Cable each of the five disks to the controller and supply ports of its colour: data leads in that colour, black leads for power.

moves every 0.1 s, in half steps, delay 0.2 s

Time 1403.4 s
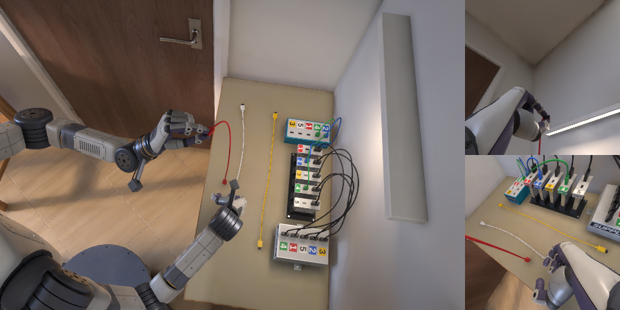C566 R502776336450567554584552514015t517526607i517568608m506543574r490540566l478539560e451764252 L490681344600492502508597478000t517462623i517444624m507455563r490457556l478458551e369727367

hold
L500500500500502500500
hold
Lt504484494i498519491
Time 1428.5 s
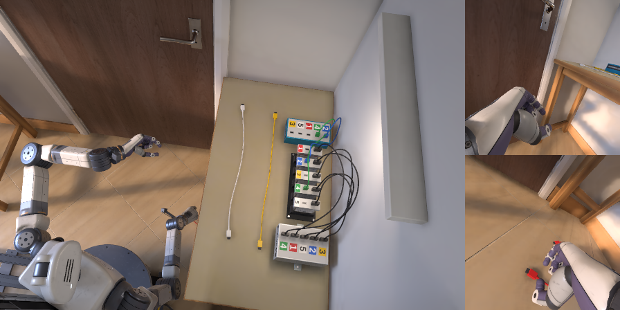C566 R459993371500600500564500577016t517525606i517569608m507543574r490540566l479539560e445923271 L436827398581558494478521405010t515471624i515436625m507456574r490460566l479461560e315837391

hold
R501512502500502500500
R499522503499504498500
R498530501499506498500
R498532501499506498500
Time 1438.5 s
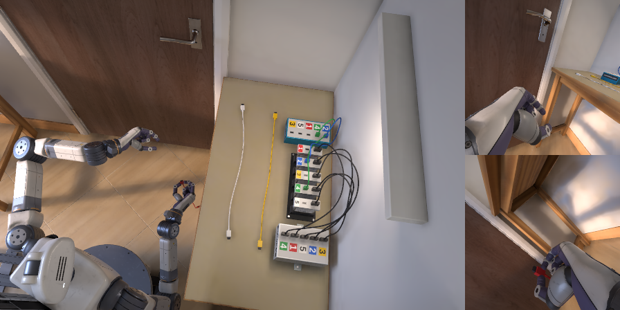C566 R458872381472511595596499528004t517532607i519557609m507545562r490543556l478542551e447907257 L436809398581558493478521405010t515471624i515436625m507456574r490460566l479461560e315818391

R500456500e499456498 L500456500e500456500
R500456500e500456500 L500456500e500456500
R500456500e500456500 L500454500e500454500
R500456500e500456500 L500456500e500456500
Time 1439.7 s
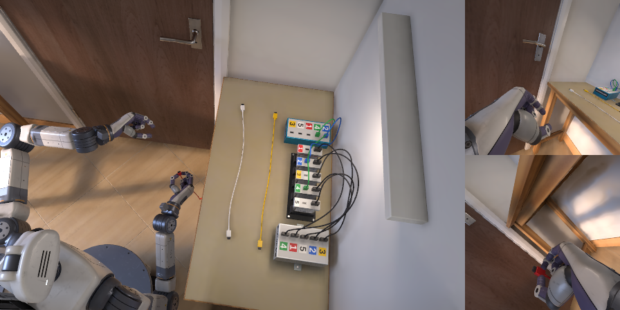C566 R458845381472511595596499528004t517532607i519557609m507545562r490543556l478542551e447880256 L436783398581558493478521405010t515471624i515436625m507456574r490460566l479461560e315792391

R500452500e500454500 L500452500e500454500
R500454500e500454500 L500454500e500454500
R500456500e499454498 L500456500e500454500
R500456500e500454500 L500456500e500454500
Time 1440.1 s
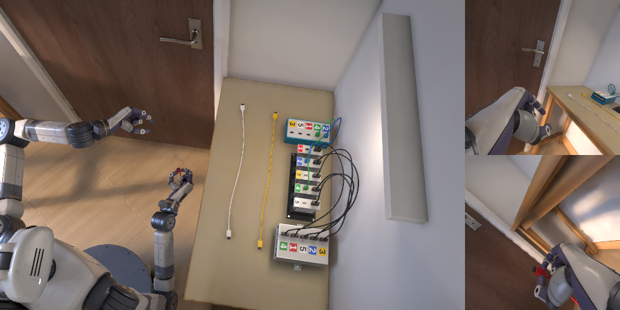C566 R458836381472511595596499528004t517532607i519557609m507545562r490543556l478542551e447871256 L436773398581558493478521405010t515471624i515436625m507456574r490460566l479461560e315783391

R500456500e499456498 L500456500e500456500
R500452500e500454500 L500452500e500454500
R500452500e500454500 L500452500e500454500
R500452500e500454500 L500450500e500452500
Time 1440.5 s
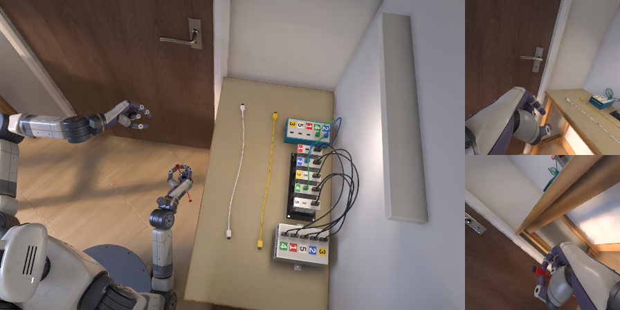C566 R458826381472511595596499528004t517532607i519557609m507545562r490543556l478542551e447862256 L436764398581558493478521405010t515471624i515436625m507456574r490460566l479461560e315773391

R500456500e500454500 L500456500e500454500
R500456500e499456498 L500458500e500456500
R500456500e499456498 L500458500e500456500
R500454500t501511492i504482486e500456500 L500454500e500454500
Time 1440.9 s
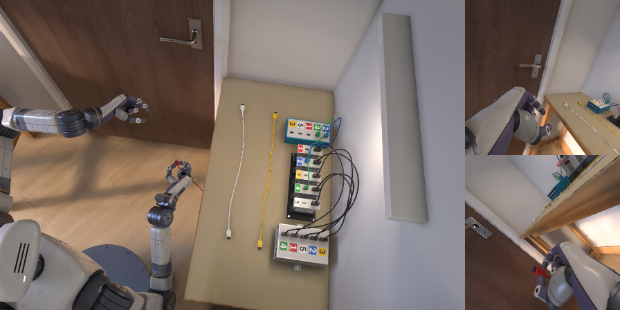C566 R458817381472511595596499528004t516532607i519557609m507545562r490543556l478542551e447852256 L436755398581558493478521405010t515471624i515436625m507456574r490460566l479461560e315764391

R500456500e500456500 L500454500e500456500
R500454500e500456500 L500454500e500456500
R500456500e500456500 L500456500e500456500
R500456500e499456498 L500458500e500456500
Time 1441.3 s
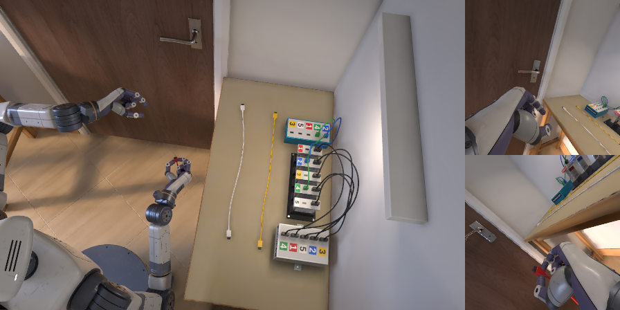C566 R458808381472511595596499528004t517532607i518557609m507545562r490543556l478542551e447843256 L436746398581558493478521405010t515471624i515436625m507456574r490460566l479461560e315755391

R500456500e500456500 L500456500e500456500
R500456500e500456500 L500456500e500456500
R500456500e500456500 L500454500e500456500
R500460500e499456498 L500460500e498458501
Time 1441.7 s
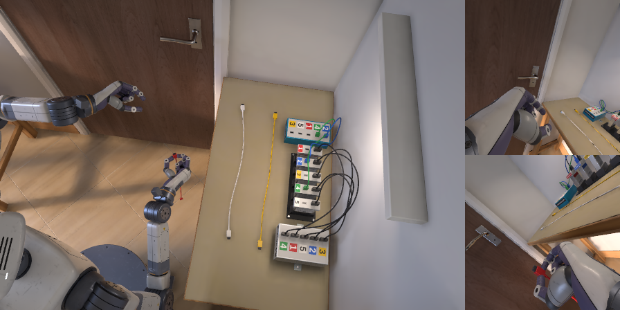C566 R458799381472511595596499528004t517532607i518557609m507545562r490543556l478542551e447834256 L436737398581558493478521405010t515471624i515436625m507456574r490460566l479461560e315746391

R500466500e498456494 L500466500e498460501
R500474500e496462495 L500474500e497468499
R500480500e497474497 L500480500e498476501
R500488500e499486498 L500488500
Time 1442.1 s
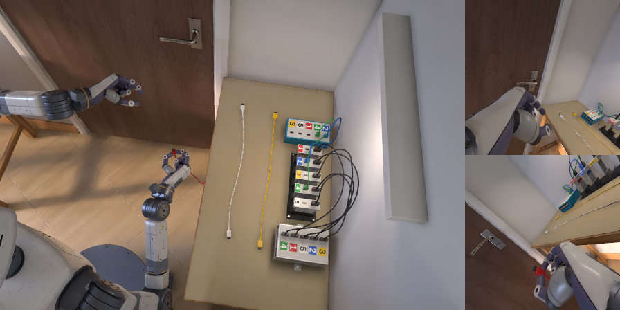C566 R458791381472511595596499528004t517532607i518557609m507545562r490543556l478542551e447826256 L436729398581558493478521405010t515471624i515436625m507456574r490460566l479461560e315738391

R500492500e500496500
hold
hold
hold
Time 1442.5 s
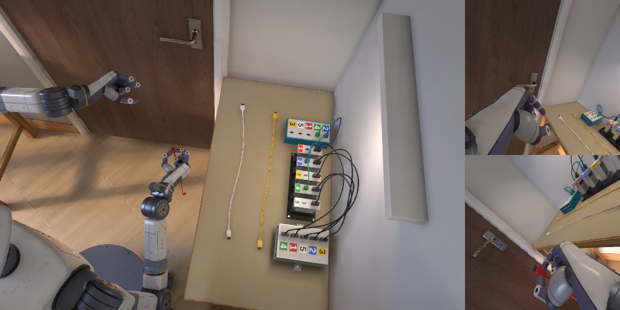C566 R458789381472511595596499528004t517532607i518557609m507545562r490543556l478542551e447824256 L436727398581558493478521405010t515471624i515436625m507456574r490460566l479461560e315737391

hold
hold
R500498500 L500496500
R500492500e502492499 L500490500e500492500
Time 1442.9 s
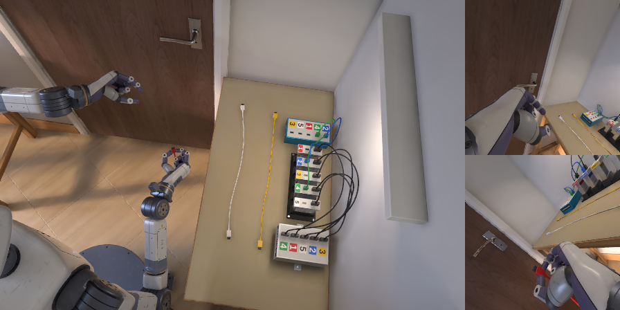C566 R458789381472511595596499528004t517532607i518557609m507545562r490543556l478542551e447824256 L436727398581558493478521405010t515471624i515436625m507456574r490460566l479461560e315736391

R500482500e502480499 L500482500e500482500
R500470500e500470500 L500470500e500470500
R500460500e500462500 L499462498e500462500
R500452500e501456502 L500452500e500454500
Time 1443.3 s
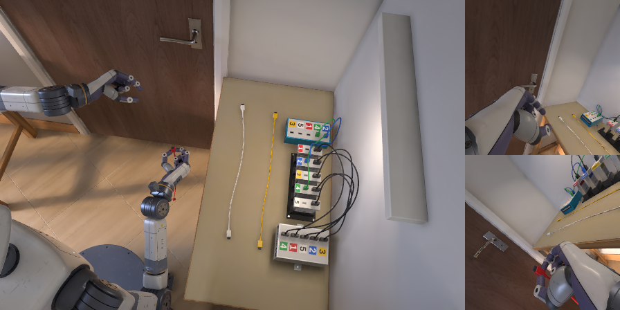C566 R458787381472511595596499528004t517532607i518557609m507545562r490543556l478542551e447821256 L436725398581558493478521405010t515471624i515436625m507456574r490460566l479461560e315733391

R500444500e504454505 L500444500e502450499
R500448500e503456503 L500448500e502452499
R500454500e500456500 L500454500e500456500
R500454500e500454500 L500454500e500454500
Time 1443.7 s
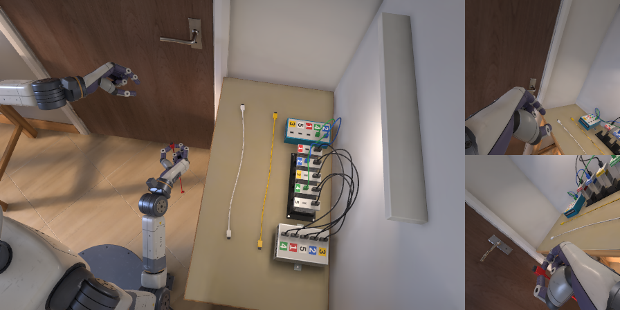C566 R458777381472511595596499528004t517532607i518557609m507545562r490543556l478542551e447812256 L436714398581558493478521405010t515471624i515436625m507456574r490460566l479461560e315724391

R500452500e500454500 L500452500e500454500
R500452500e500454500 L500452500e500454500
R500456500e499454498 L500456500e500456500
R500456500e499454498 L500456500e500456500
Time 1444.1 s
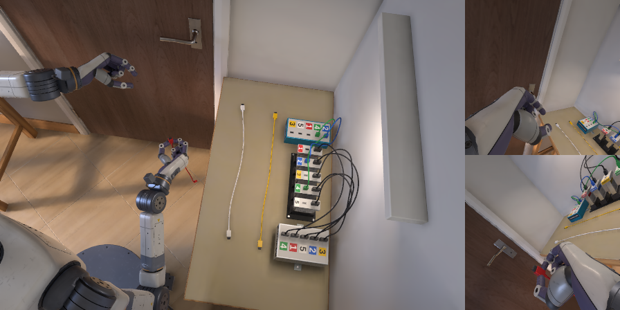C566 R458767381472511595596499528004t517532607i518557609m507545562r490543556l478542551e447803257 L436705398581558493478521405010t515471624i515436625m507456574r490460566l479461560e315714391

R500454500e500454500 L500454500e500454500
R500452500e500454500 L500452500e500452500
R500452500e500454500 L500452500e500452500
R500456500e499454498 L500456500e500454500
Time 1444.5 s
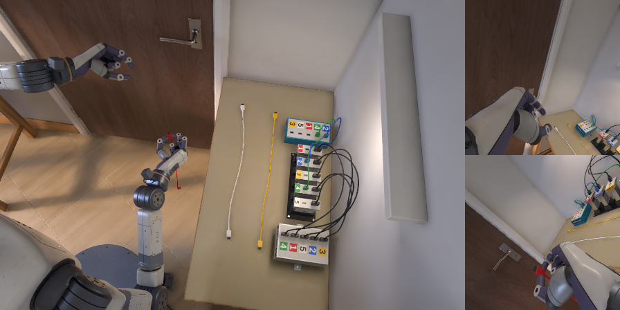C566 R458758381472511595596499528004t517532607i518557609m507545562r490543556l478542551e447793256 L436696398581558493478521405010t515471624i515436625m507456574r490460566l479461560e315705391

R500456500e499454498 L500456500e498454501
R500454500e500454500 L500454500e500454500
R500452500e500454500 L500452500e500454500
R500454500e500454500 L500454500e500454500
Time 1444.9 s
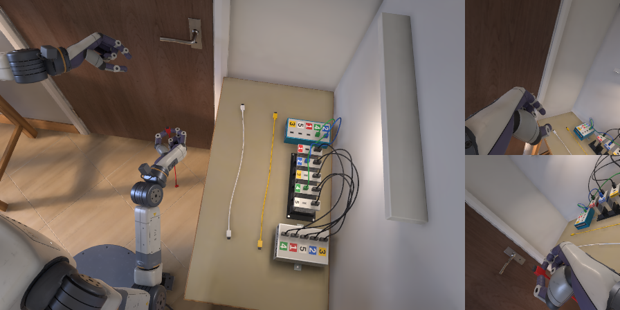C566 R458749381472511595596499528004t517532607i518557609m507545562r490543556l478542551e447784256 L436687398581558493478521405010t515471624i515436625m507456574r490460566l479461560e315696391

R500454500t499511492e500454500 L500454500e500454500
R500454500e500454500 L500454500e500454500
R500454500e500454500 L500454500e500454500
R500458500e499456498 L500458500e498456501
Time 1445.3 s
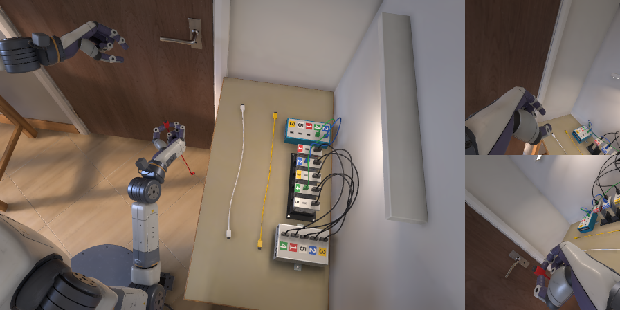C566 R458739381472511595596499528004t517532607i518557609m507545562r490543556l478542551e447775256 L436677398581558493478521405010t515471624i515436625m507456574r490460566l479461560e315686391

R500466500e498458494 L500466500e497460499
R500474500e495464493 L500474500e497470499
R498484501e499478496 L500486500e498482501
Re499494498
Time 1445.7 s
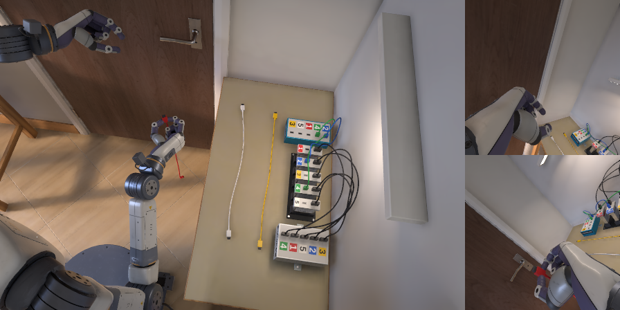C566 R458732381472511595596499528004t516532607i518557609m507545562r490543556l478542551e447766256 L436669398581558493478521405010t515471624i515436625m507456574r490460566l479461560e315678391

R500500500 L500500500
hold
hold
hold
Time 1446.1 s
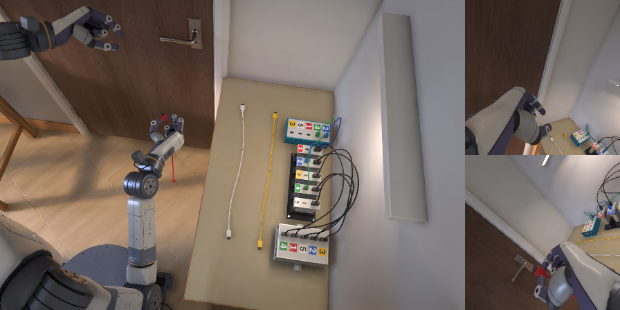C566 R458731382472511595596499528004t516532607i518557609m507545562r490543556l478542551e447765256 L436668398581558493478521405010t515471624i515436625m507456574r490460566l479461560e315678391

hold
hold
hold
hold
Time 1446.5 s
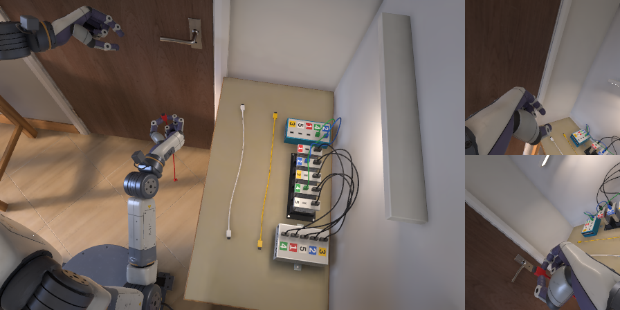C566 R458730381472511595596499528004t516532607i518557609m507545562r490543556l478542551e447765256 L436668398581558493478521405010t515471624i515436625m507456574r490460566l479461560e315678391

hold
hold
hold
hold
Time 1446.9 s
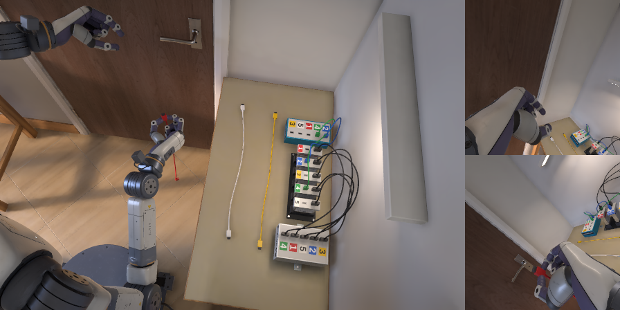C566 R458730381472511595596499528004t516532607i518557609m507545562r490543556l478542551e447765256 L436668398581558493478521405010t515471624i515436625m507456574r490460566l479461560e315678391

hold
hold
hold
hold
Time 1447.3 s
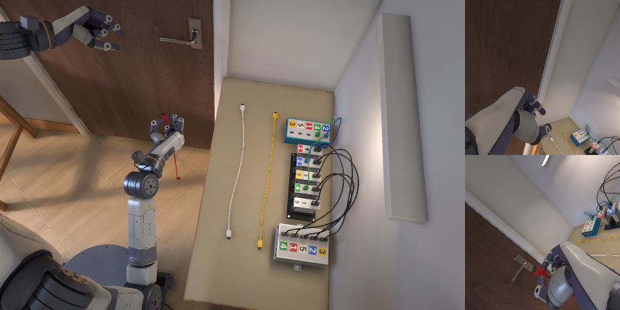C566 R458730381472511595596499528004t516532607i518557609m507545562r490543556l478542551e447765256 L436668398581558493478521405010t515471624i515436625m507456574r490460566l479461560e315678391

hold
hold
hold
hold
